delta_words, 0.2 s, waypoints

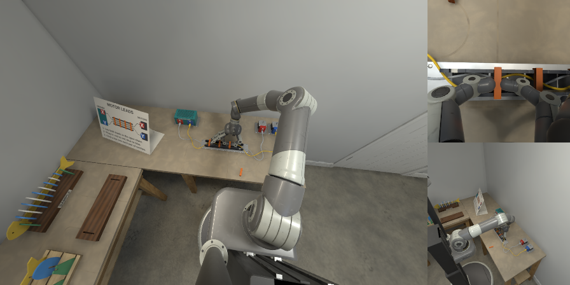R 110 867 514, -13 88 -46, -98 -7 16, 6, tips 0 -18 156, 30 126 155, 0 12 159, -30 125 156. Base. Camera 1693, 0 85 53, 100 0 0

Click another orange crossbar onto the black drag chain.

R down 9 tipaway 0 close 6t500505498i500499501m500490495r500499502 B500500500
